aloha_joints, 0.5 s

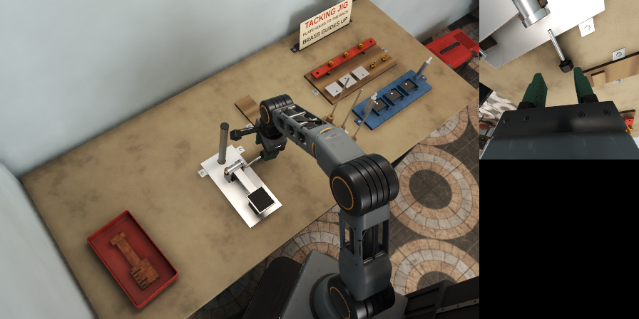R joints 38 25 100 1 56 -88, 426 -279 80, 0 2 -100, 76 -65 -1, 48. Torso joints 414. Base. Camera 295 304 1088, 16 -45 -88, -88 -47 8
[0.657, 0.430, 1.740, 0.019, 0.979, -1.536, 0.52, 0.414, 0.000, 0.000, 0.000]

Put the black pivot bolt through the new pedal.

[0.694, 0.520, 1.701, 0.016, 0.922, -1.835, 0.52, 0.414, 0.000, 0.000, 0.000]
